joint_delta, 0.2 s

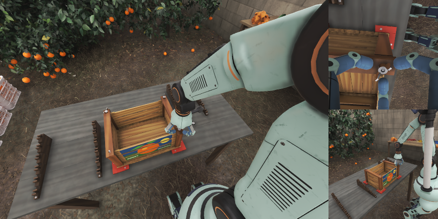R joints -5 1 135 -1 37 -150, 305 24 182, 0 0 -100, -91 42 0, 37, tips 0 -26 133, 23 13 132, -23 13 133. Torso joints 277. Base. Head -18 52. Camera 44 186 721, 59 -20 -79, -32 -95 0

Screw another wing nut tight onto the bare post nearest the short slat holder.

R500501501500499503491t500504500i496498500m504497500 B500500500 E500500
